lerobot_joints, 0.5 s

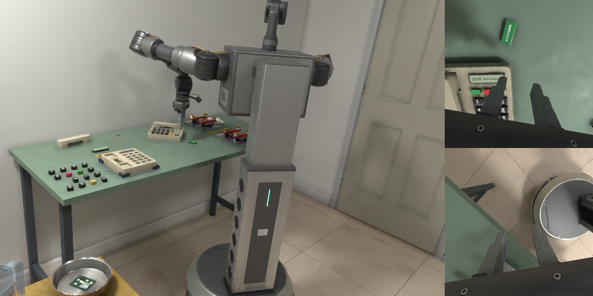R joints 93 37 -119 137 -69 -18 96, 348 -250 94, 0 0 -100, -100 -1 0, 36. L joints 101 44 -124 131 -65 -10 -126, 385 298 116, 0 0 -100, -88 48 0, 36. Torso joints 779. Base. Camera -1465 615 692, 90 -27 -35, -25 -96 10
{"right_j1.pos": 92.8, "right_j2.pos": 36.5, "right_j3.pos": -118.5, "right_j4.pos": 136.7, "right_j5.pos": -69.2, "right_j6.pos": -17.6, "right_j7.pos": 95.8, "right_grip.pos": 33, "left_j1.pos": 101.0, "left_j2.pos": 44.3, "left_j3.pos": -123.6, "left_j4.pos": 131.0, "left_j5.pos": -65.1, "left_j6.pos": -10.2, "left_j7.pos": -126.5, "left_grip.pos": 33, "t1.pos": 778.7, "forward.pos": 0.0, "left.pos": 0.0, "turn_left.pos": 0.0}

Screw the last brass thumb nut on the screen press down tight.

{"done": true}
